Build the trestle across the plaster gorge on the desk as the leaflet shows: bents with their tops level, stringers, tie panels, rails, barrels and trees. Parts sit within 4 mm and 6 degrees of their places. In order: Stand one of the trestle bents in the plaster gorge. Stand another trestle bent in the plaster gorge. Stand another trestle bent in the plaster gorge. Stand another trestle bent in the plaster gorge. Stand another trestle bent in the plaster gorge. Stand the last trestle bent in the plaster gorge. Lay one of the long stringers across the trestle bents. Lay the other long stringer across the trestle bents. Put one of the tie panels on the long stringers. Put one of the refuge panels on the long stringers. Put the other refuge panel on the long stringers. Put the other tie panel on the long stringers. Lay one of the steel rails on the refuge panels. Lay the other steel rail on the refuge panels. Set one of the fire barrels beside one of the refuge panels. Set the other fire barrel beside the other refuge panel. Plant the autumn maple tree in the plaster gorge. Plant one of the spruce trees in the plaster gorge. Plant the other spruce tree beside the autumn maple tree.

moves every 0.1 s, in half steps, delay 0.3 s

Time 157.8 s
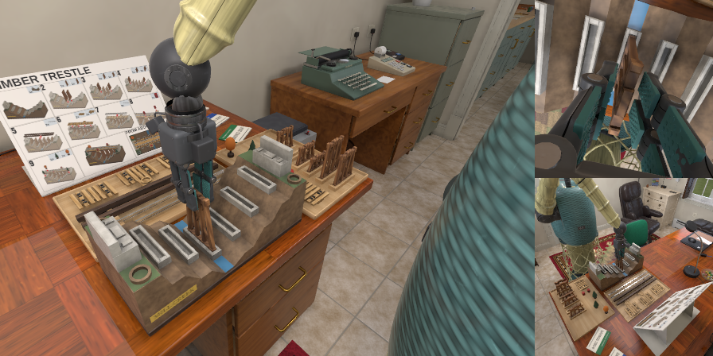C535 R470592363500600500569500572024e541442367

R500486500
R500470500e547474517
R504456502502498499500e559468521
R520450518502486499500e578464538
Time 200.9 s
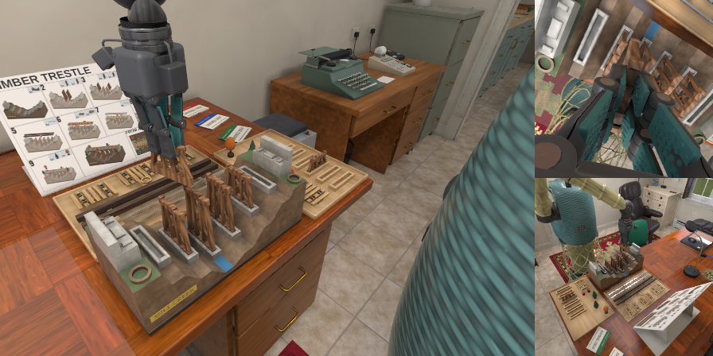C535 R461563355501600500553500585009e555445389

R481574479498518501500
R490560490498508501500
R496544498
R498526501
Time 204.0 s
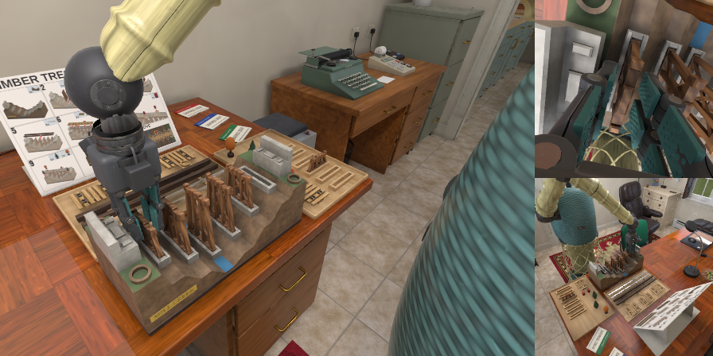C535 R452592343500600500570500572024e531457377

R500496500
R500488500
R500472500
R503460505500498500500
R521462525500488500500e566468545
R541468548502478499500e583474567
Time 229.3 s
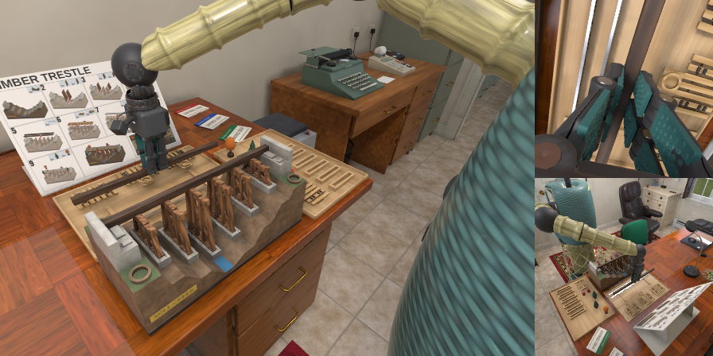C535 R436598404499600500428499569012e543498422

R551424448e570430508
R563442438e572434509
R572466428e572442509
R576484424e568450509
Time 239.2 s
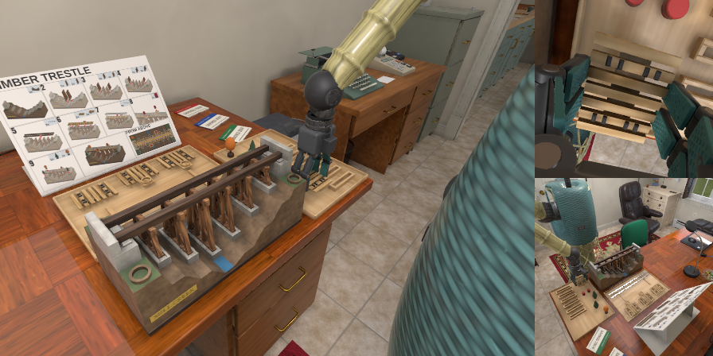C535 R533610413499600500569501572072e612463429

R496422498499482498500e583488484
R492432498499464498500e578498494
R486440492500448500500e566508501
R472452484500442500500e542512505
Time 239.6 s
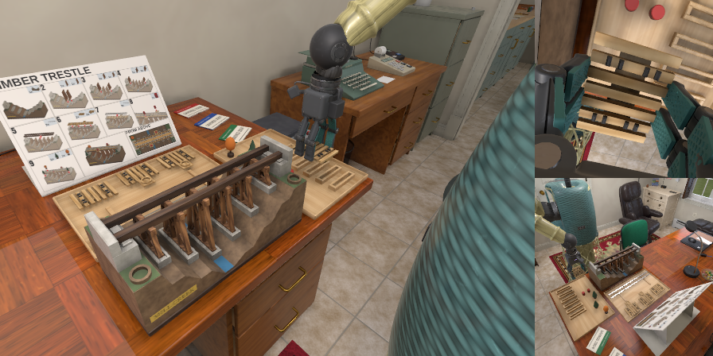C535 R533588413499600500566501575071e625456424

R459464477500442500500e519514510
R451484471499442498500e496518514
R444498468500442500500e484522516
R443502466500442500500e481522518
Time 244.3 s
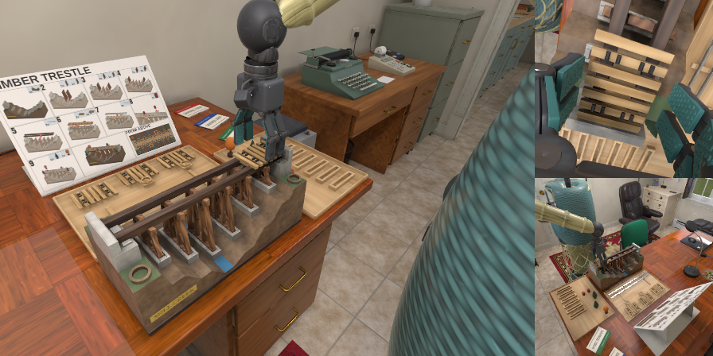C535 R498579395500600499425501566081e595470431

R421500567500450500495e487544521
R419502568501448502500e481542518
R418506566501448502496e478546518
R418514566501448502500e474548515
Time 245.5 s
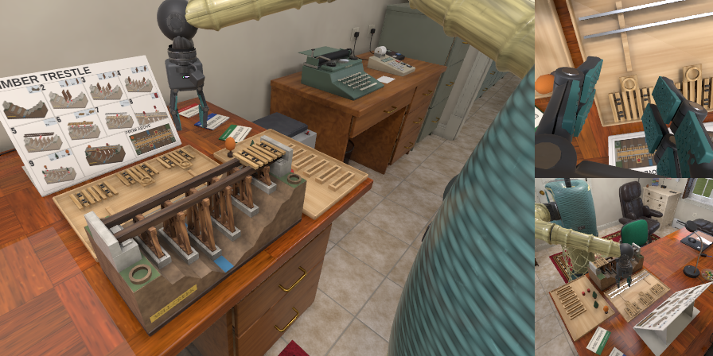C535 R452588433501600499408500462049e566500436

R486588508503464501500e503544510
R493570504501480502500e511532512
R498552501e517522513
R500532500e520506511
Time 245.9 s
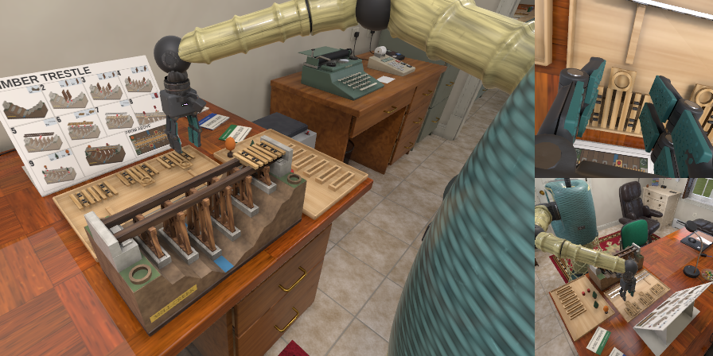C535 R446611438501600499429500430047e557518436

R499518498e520502511
hold
R499504498
hold
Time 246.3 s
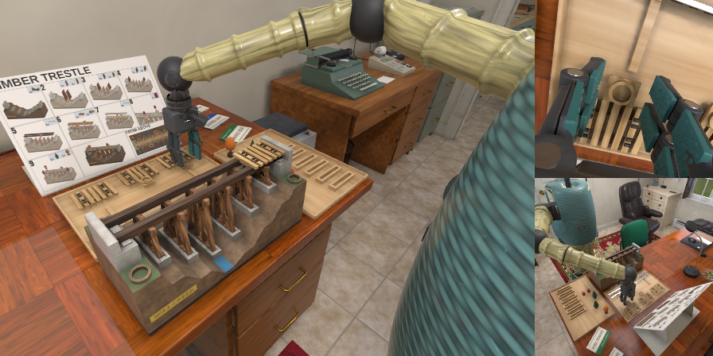C535 R445618438500600499431500428047e556523437

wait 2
R499510498
R499518498
R497524499
R497524499
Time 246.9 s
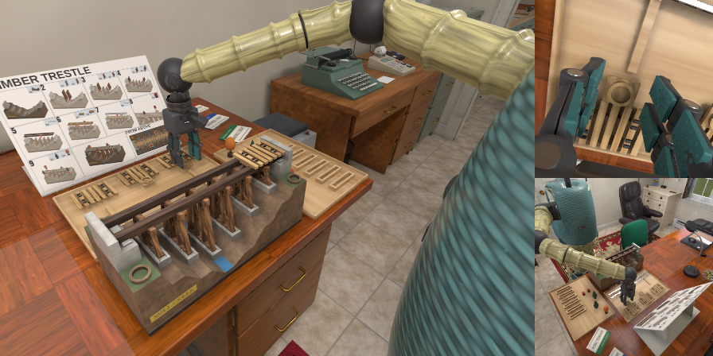C535 R445619438500600500431500428047e556523437

R499520498
R499514498
hold
hold
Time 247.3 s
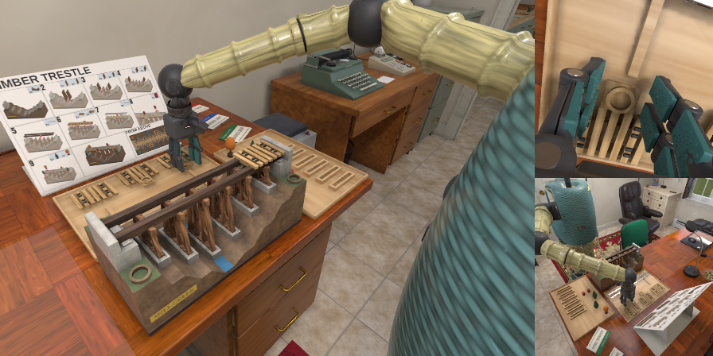C535 R445623438500600500431500428047e555526436

R500502500502498499481
hold
R497502499500500500500
hold
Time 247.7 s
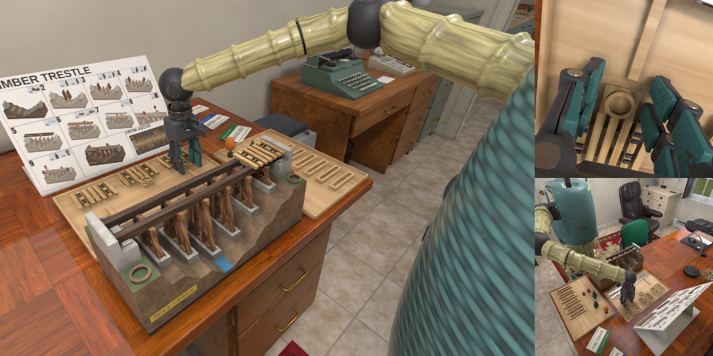C535 R445624438500600500431500428047e555526436

hold
hold
R499496498500500500490
R499486498
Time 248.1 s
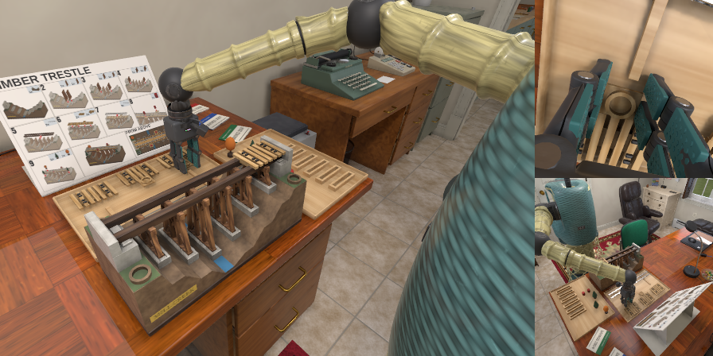C535 R445624438500600500431500428035e555526436

R499468498e530476512
R499452498500504500500e530470512
R499444498500518500500e531458510
R501444497500532500500e530454508
R501448495500544500500e527456507
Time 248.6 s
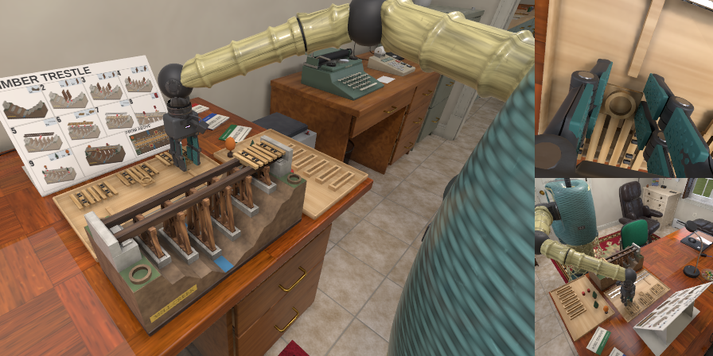C535 R445619438500600500431500428034e556522437

R501448495499554498500e528454505
R503450494499556498500e527450503
R503450489500556500500e527450503
R503450489500556500500e530452504
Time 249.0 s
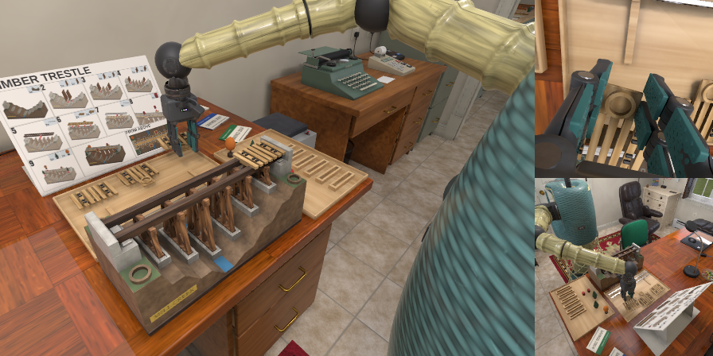C535 R446608438499600500417500445034e558516436

R505450488500556500500e529452502
R505452485500556500500e532448500
R509454479499558498500e532452500
R509454476499558498500e534450499
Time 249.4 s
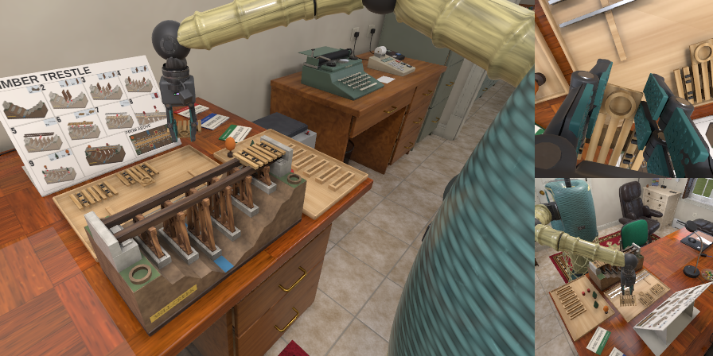C535 R447595436500600500400500491034e560504434

R510456473500556500500e535446496
R513460471500556500500e535446496
R515464466499556498500e536448495
R517470462499556498500e535448493
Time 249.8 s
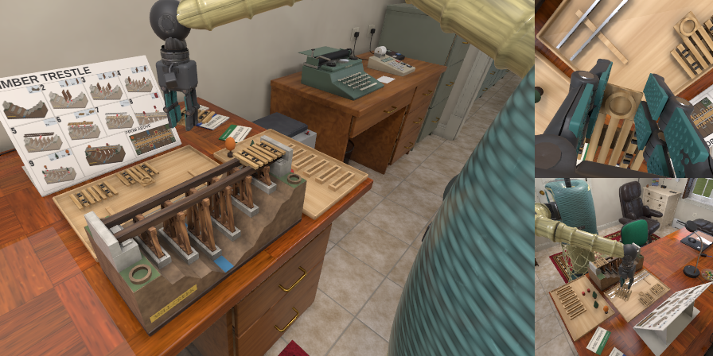C535 R449584431500600500406500535034e562494432

R520476458499556498500e537450492
R521480456500556500500e537450492
R520486454500556500500e536450491
R521492453499558498500e535452489
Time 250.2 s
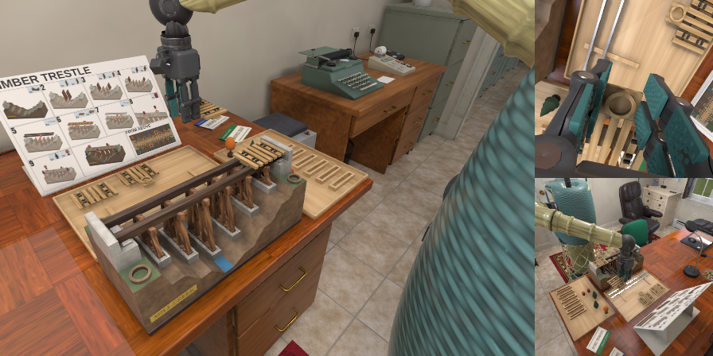C535 R453577423500600500430500571034e565483428

R521498453499556498500e534454487
R523500452500556500500e533452485
R523500452500556500500e531450482
R523502452499556498500e527452479
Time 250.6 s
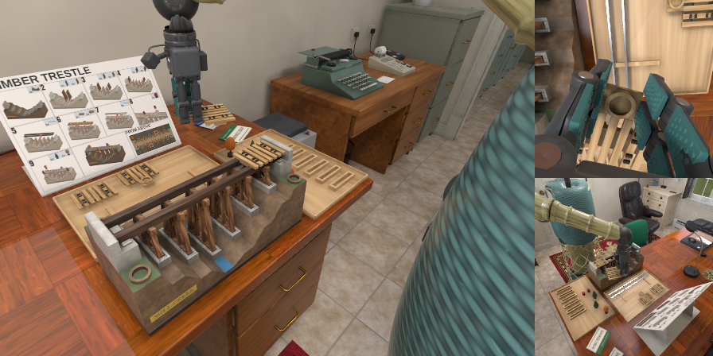C535 R458574415500600500461500592034e566476425

R520504451499556498500e526452478
R523504452500558500500e527450475
R523502452500556500500e528450472
R522506450499556498500e524452470
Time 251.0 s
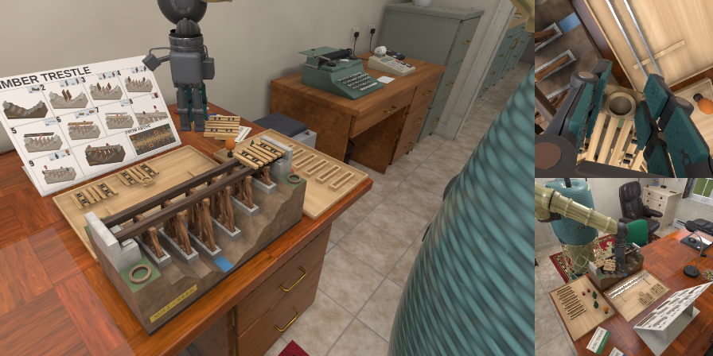C535 R464574403500600500509500600034e567464417

R520508454499556498500e520452467
R516514460500548500500e521458472
R514518469500536500500
R509516483500520500500
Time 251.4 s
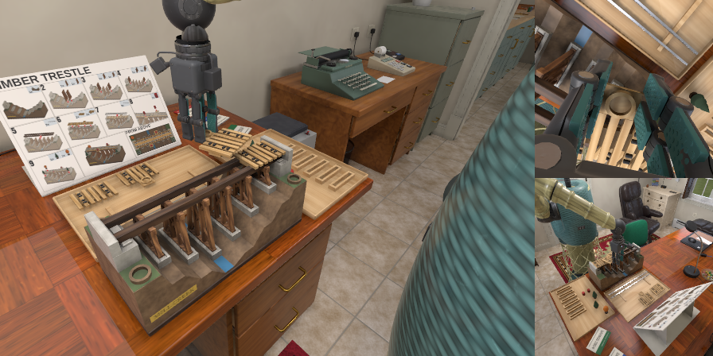C535 R469575392500600500551500586034e565454407

R501512495
hold
hold
hold
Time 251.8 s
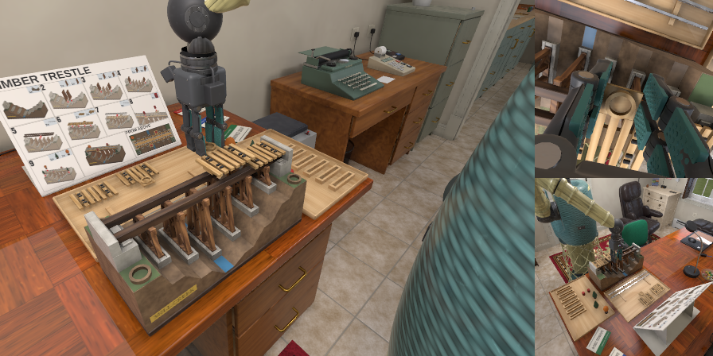C535 R472578387499600500569500572034e564451403

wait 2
R497504499
R496508498499502498500
R496512498
R497514499
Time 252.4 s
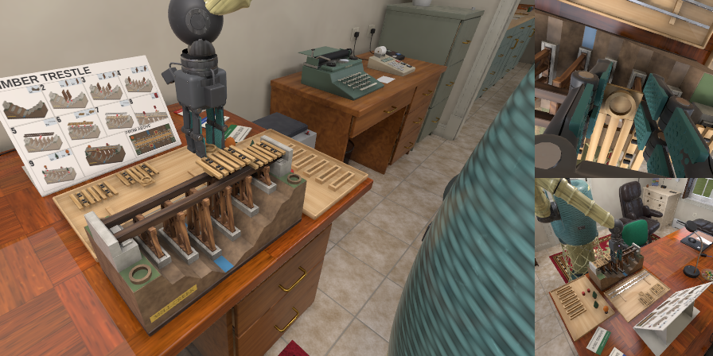C535 R472578387499600500569500572034e563451403

R497512499
R499512498
R499512498
R499512498
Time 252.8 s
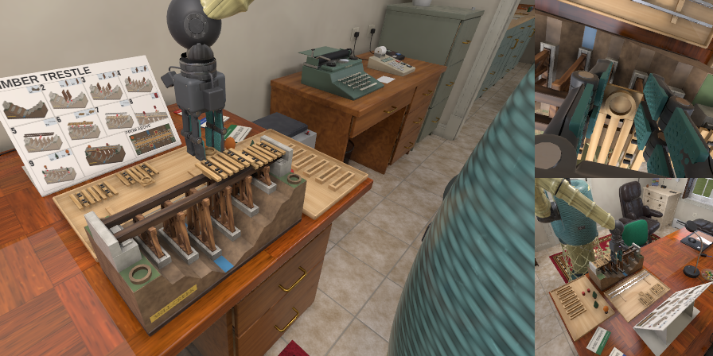C535 R472580387500600499570500572034e562452403

R498512501
R500512500
R500508500
hold
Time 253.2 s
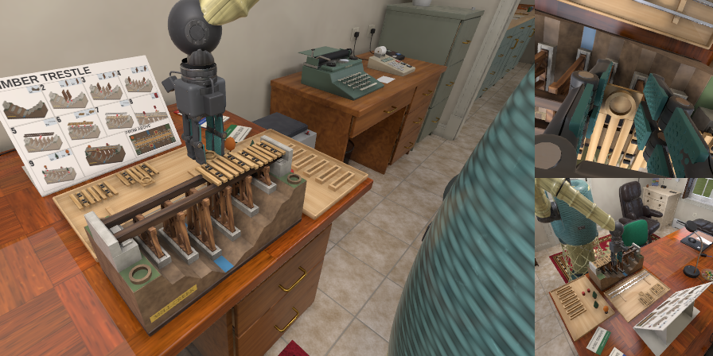C535 R472583387500600500570500572034e561453403

hold
R497502499500500500511
hold
hold
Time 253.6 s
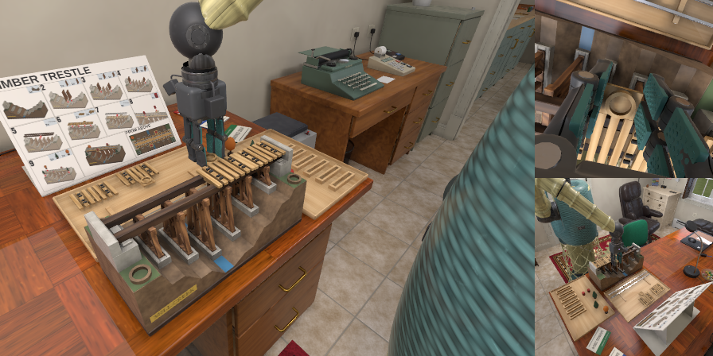C535 R472584387500600500570500572034e561453403

R499502498
hold
hold
R499496498
R497488499
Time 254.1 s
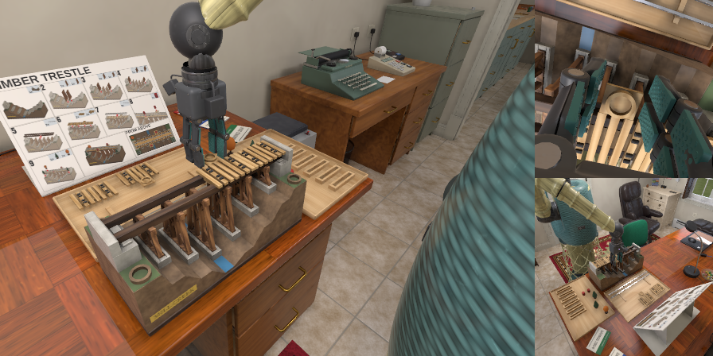C535 R472584387500600499570500572046e561453403

R497470499e548484516
R495452503
R481450511
R466460517500500500500
R449496527
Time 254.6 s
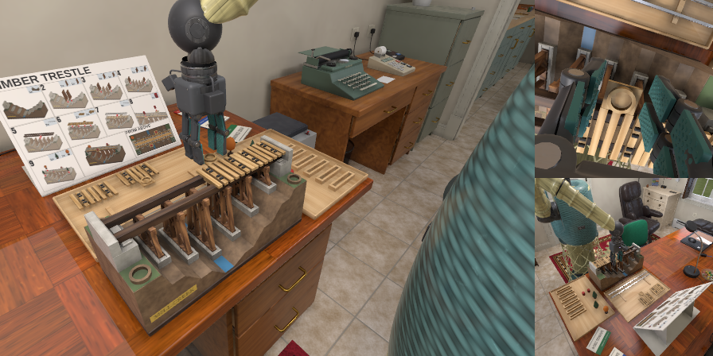C535 R472580387500600499570500572046e562452403

R436530537e484538528
R432554542e470552531
R431568540e464554526
R432574537e463558524
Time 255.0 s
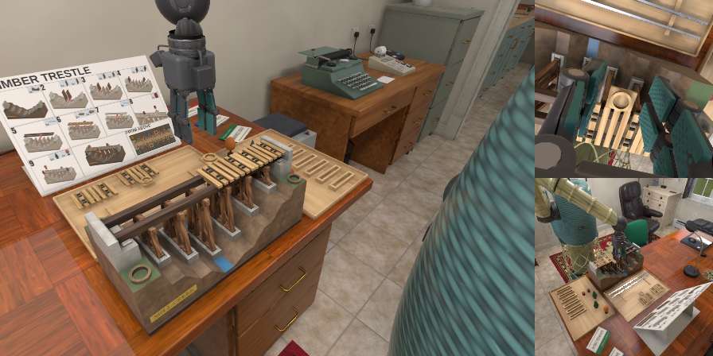C535 R463573392500600499570501572046e559455405

R433576536e465560523
R434576541e465562520
R434576541e466564517
R436576537e468566516
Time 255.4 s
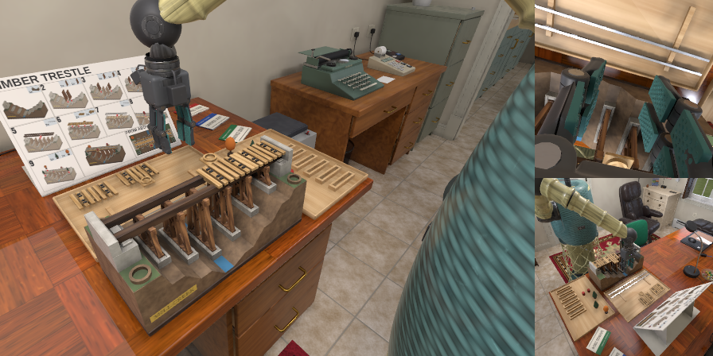C535 R450585400501600499570500572046e549467407

R438576536e470566513
R443572533e474562511
R450566529e480556509
R463556519e490542510
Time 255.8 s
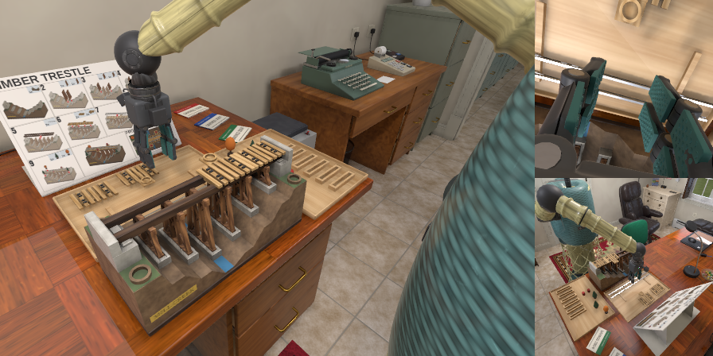C535 R434603410501600499570500572046e533489409

R477544511
R490528506
R497516502
R497508499
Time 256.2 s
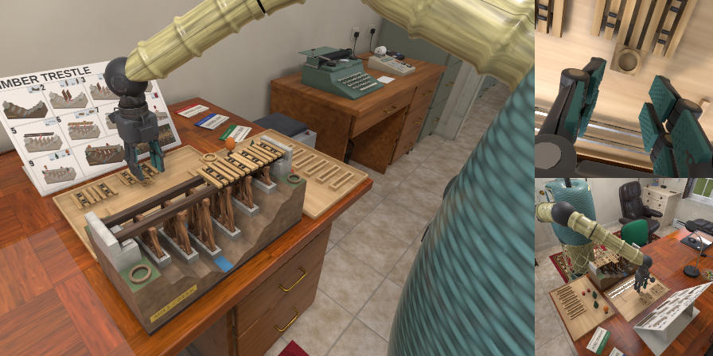C535 R425615415501600499570500572046e527501408

hold
hold
hold
hold
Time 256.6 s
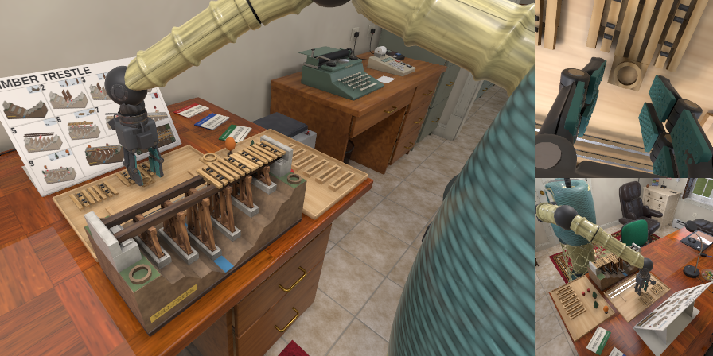C535 R424619416500600499570500572046e525503408

R498510501
R498520501
R500526500
R500524500
R500518500
R498514501
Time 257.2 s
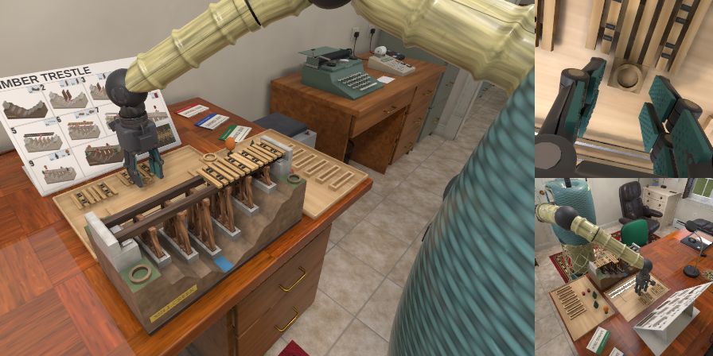C535 R424621416500600499570501572046e525505408

hold
hold
R499502498502498499482
R499502498
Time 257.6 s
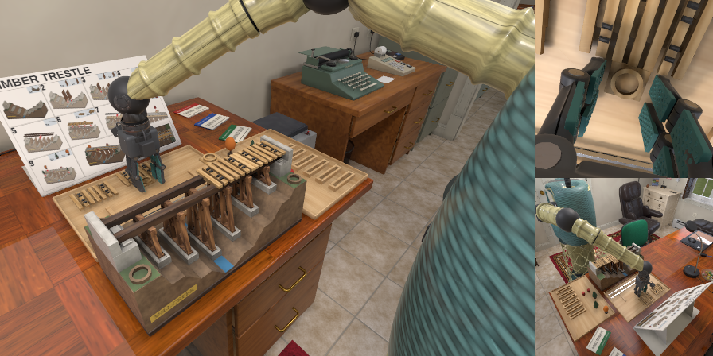C535 R424625416500600499570500572046e524507408

R497502499500500500500
hold
hold
hold
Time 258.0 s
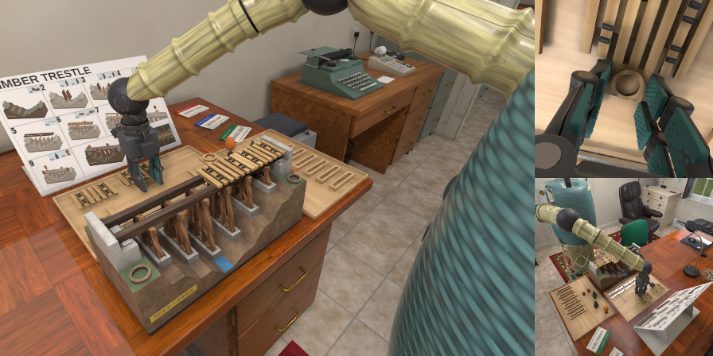C535 R424624416500600500569500572035e524507408

R499496498500500500490
R501486497
R505466493
R512448481e539438515
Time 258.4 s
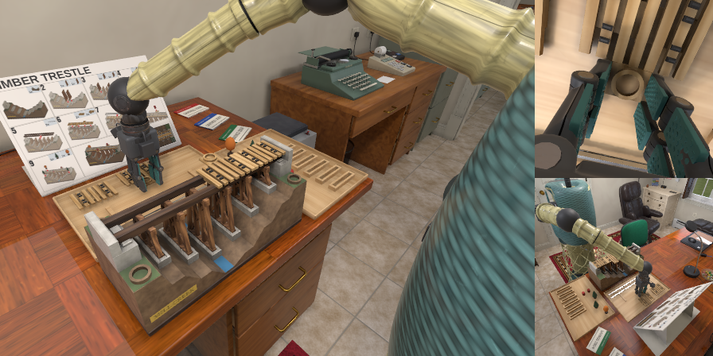C535 R424624416500600500569500572035e524506408

R526436464e548418511
R540430449e555404507
R547428438e559400503
R550430434e562402499
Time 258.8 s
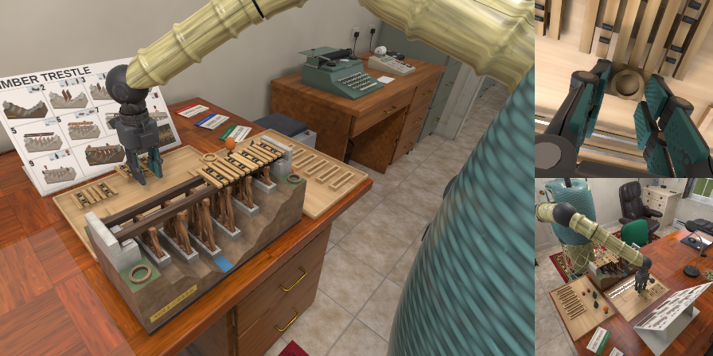C535 R428613412499600500569500572034e528496407

R551434433e562408496
R552436430499500498500e563410493
R553436428e564414491
R553438428e566418490
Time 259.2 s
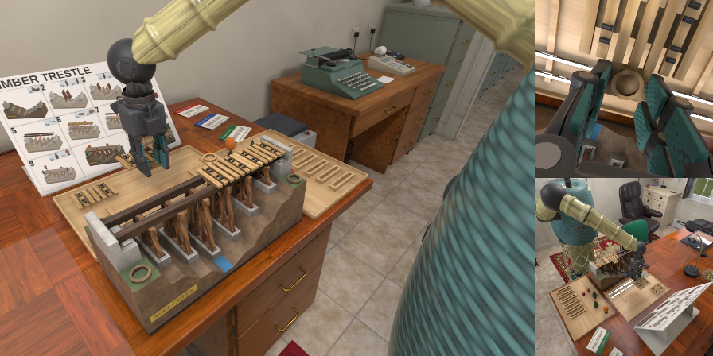C535 R439597398499600500569500572034e537477404

R554438429e568422486
R554438429e570424485
R553440428e572428484
R553440428e572432484
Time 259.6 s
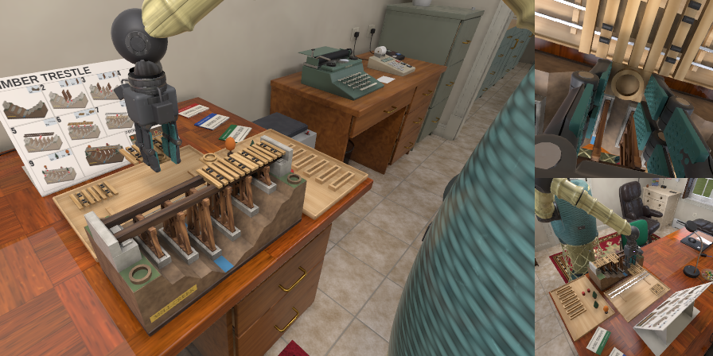C535 R451583383499600501569500572034e546460398

R556446426e573436483
R557452423e572440481
R558468420e566448482
R555488424e555456484
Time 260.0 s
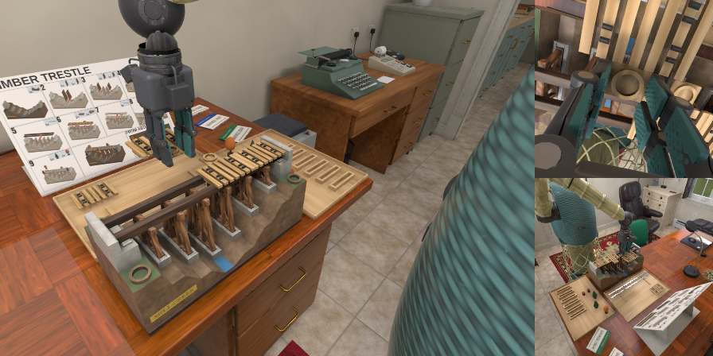C535 R464570367499600501569500572034e556446391

R546522439e534472487
R530550457e513490495
R514560476e503502505
R504552491e503504510
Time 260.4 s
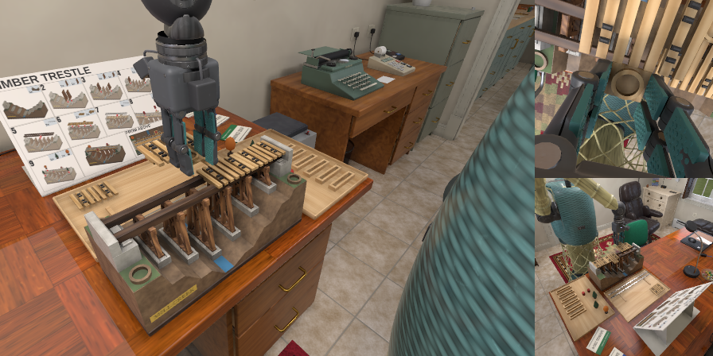C535 R476567351499600501569500572034e561438383

R501534497e512500514
R499518498
R499508498
hold
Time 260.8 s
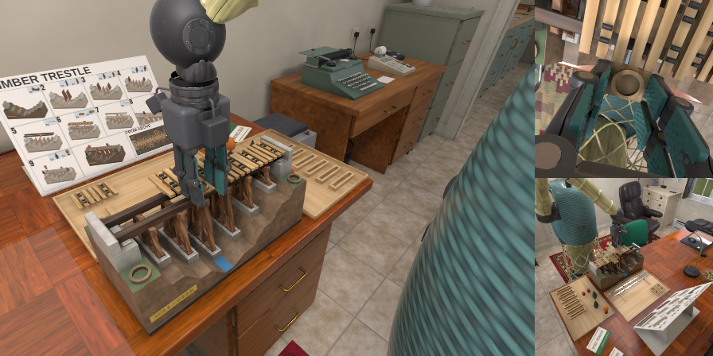C535 R478577348500600500569500572035e555440382

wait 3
R497504499
R497510499500502500500
R497512499499502498500
R499512498
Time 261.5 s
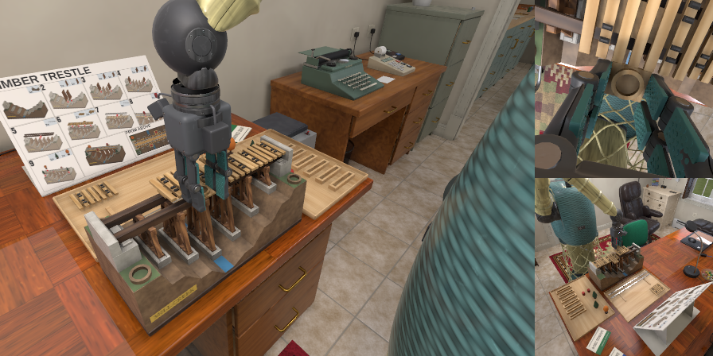C535 R478578348500600500569500572034e555441382

R499512498
R499512498
R497512499
R497512499
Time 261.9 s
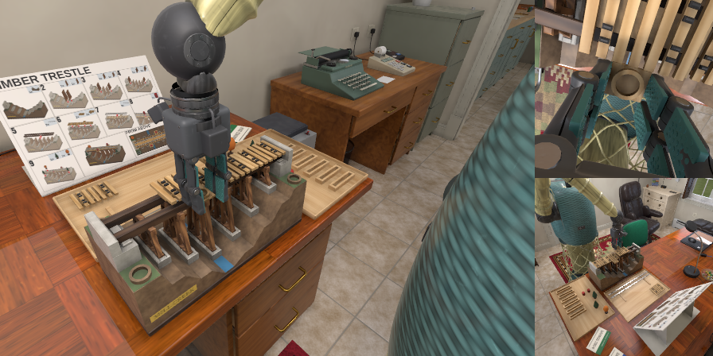C535 R478580348501600499570500572035e553442382

R497512499
R500512500
hold
R500504500
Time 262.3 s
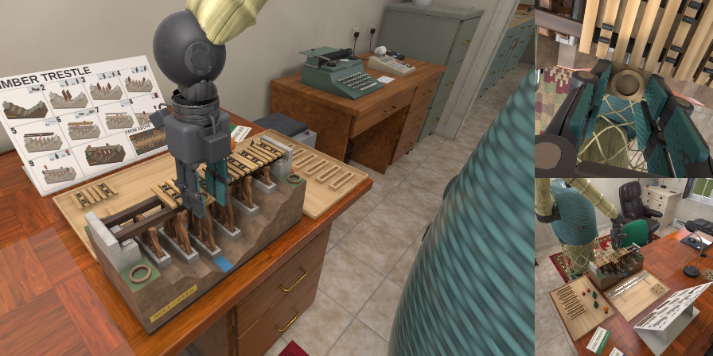C535 R478582348500600499570500572035e552442381

hold
hold
R497504499502500499511
hold
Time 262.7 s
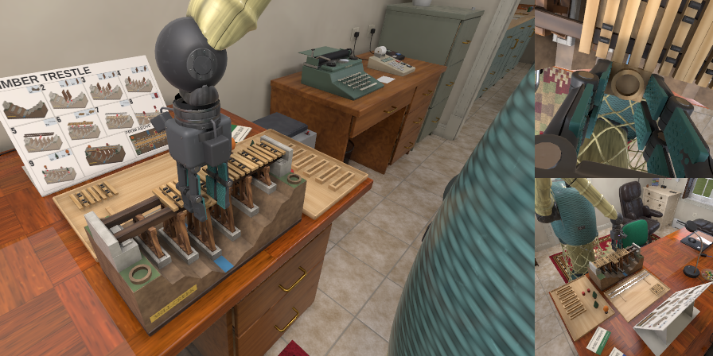C535 R478584348500600499570500572034e551442381

R497502499500500500500
hold
hold
R499502498
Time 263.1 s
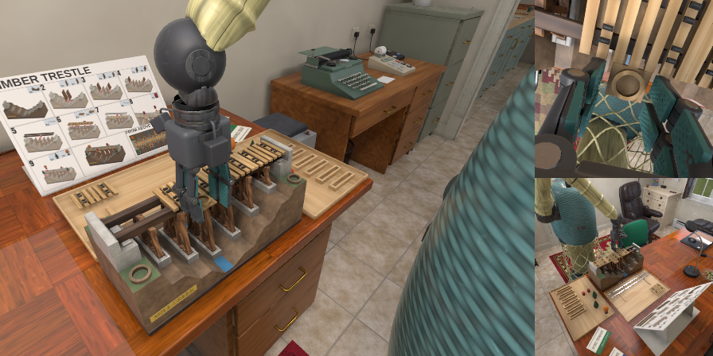C535 R478584348501600500570500572046e551442381

hold
hold
R497496499
R496488500
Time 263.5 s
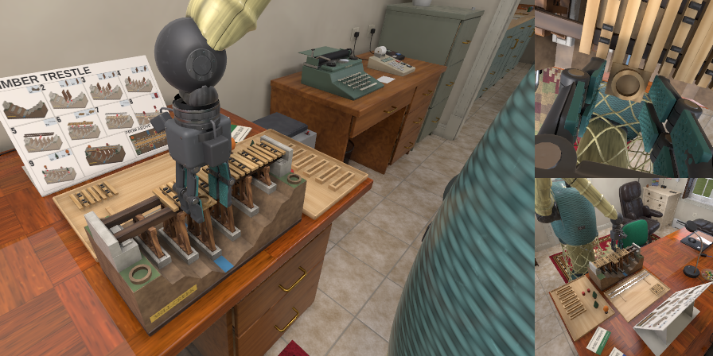C535 R478584348501600500570500572046e551442381

R490474506500496500500e546488531
R476464514500488500503e547496542
R453468530500478500500e533512553
R430480543500470500506e515530558
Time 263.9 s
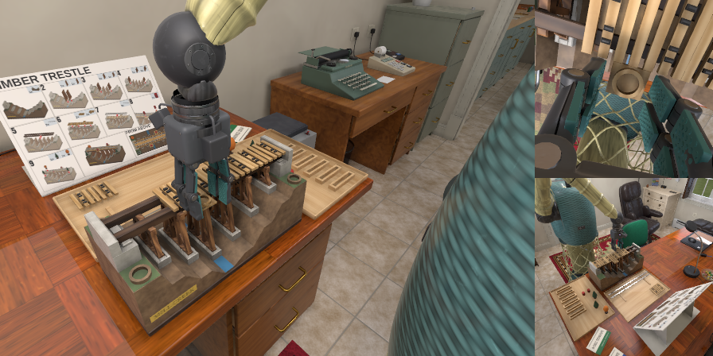C535 R477580349501600500569500573046e553442382

R417490548500464500500e505542560
R416498551500464500503e498548557
R417500553500464500500e493548552
R414502552501462502504e492548546
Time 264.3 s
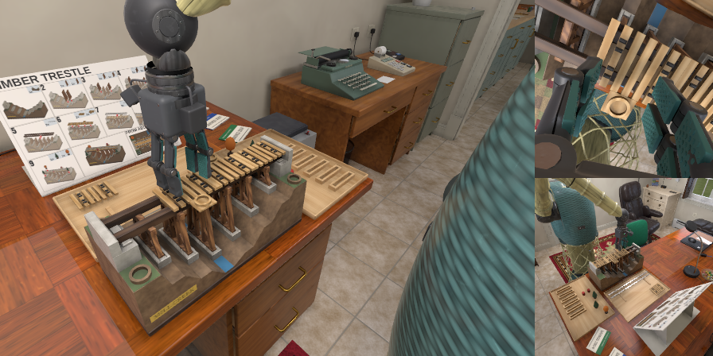C535 R466575356500600500555500584052e553447389

R413504550501462502500e489550541
R416506551501464502503e486550536
R416508551501464502500e485548530
R415510549501464502503e480552525
